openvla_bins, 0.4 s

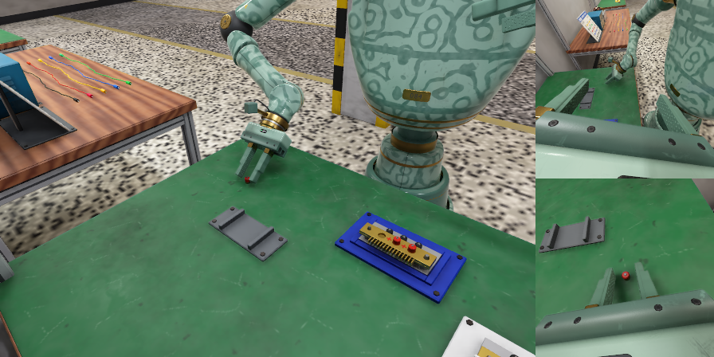R -48 -9 827, -45 88 -13, -78 -32 54, 33. L 315 -220 476, -65 0 76, 75 -14 65, 110. Camera 489, -6 -81 -58

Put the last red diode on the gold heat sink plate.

128 129 128 128 128 128 0 128 128 128 128 128 128 255
